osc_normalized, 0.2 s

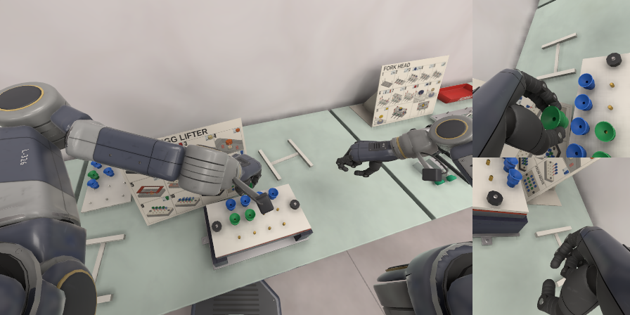R 421 -363 193, 1 0 -100, 42 91 1, 7, tips 17 30 107, 18 63 108, 7 43 74, -10 40 66, -21 39 59. L 346 -29 234, 0 1 -100, -79 61 1, 20, tips 15 -28 125, 24 -63 125, 6 -64 125, -10 -43 56, -22 -42 51. Base. Head 0 52. Camera 108 -2 674, 61 0 -79, 0 -100 0

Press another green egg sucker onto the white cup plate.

[0.000, 0.000, 0.000, 0.000, 0.000, 0.000, 0.84, 0.000, 0.000, 0.000, 0.000, 0.000, 0.000, 0.000, 0.000, 0.000, 0.000, 0.000, 0.000, 0.000, 0.000, 0.000, -0.086, -0.192, -0.223, -0.006, 0.004, -0.049, 0.89, 0.000, 0.000, 0.000, 0.000, 0.000, 0.000, 0.000, 0.000, 0.000, 0.000, 0.000, 0.000, 0.000, 0.000, 0.000, 0.000, 0.000, 0.000, 0.000, 0.000]
